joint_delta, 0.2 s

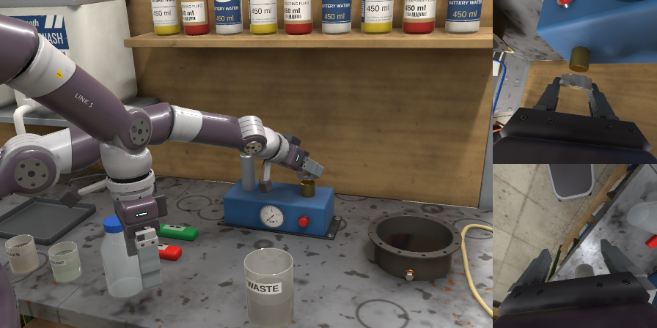R joints -30 15 -4 121 0 47 30, 350 -26 191, 0 0 -100, 0 100 0, 94. L joints 0 75 -7 40 -36 23 43, 818 244 157, 78 23 -59, -28 96 0, 53. Torso joints 710. Camera 234 -719 619, 37 85 -37, 91 -42 -5

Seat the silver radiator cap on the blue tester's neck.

L500509498490501498499487
